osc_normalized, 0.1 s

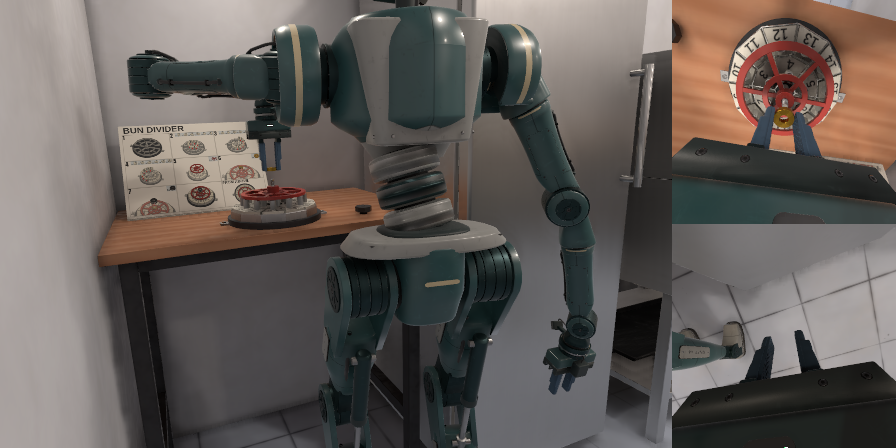R 77 -428 442, 24 2 -97, 7 -100 0, 30. L 387 250 1024, 1 0 -100, -13 99 0, 26. Base. Camera -830 315 1131, 96 -18 -22, -20 -98 -4

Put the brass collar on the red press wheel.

[0.000, 0.000, 0.000, 0.000, 0.000, 0.000, 0.45, -0.001, -0.002, -0.021, 0.000, 0.000, 0.000, 0.70, 0.000, 0.000, 0.000]
